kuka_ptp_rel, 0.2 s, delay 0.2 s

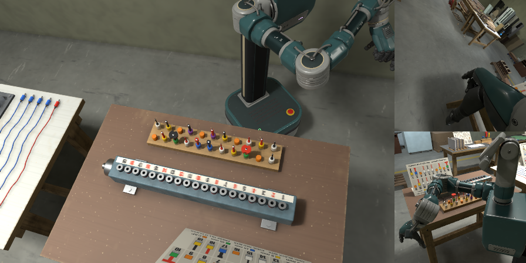R joints 95 2 -80 111 62 -108 102, 416 163 953, 0 0 -100, 100 0 0, 72, tips 15 -12 123, 15 106 124, 6 43 74, -10 40 66, -21 39 60. Torso joints 570. Base. Camera 808 -673 1874, -47 13 -87, 49 86 -13

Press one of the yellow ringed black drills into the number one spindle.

PTP_REL {A1 5.14, A2 7.69, A3 -4.09, A4 6.03, A5 3.79, A6 5.21, A7 1.89}
GRIP(53.4)
SET_thumb({thumb_x 0.1, thumb_y 10.6, thumb_z 0.3})
SET_index({index_x 0.0, index_y -10.8, index_z 0.4})
SET_torso({t1 -0.9})
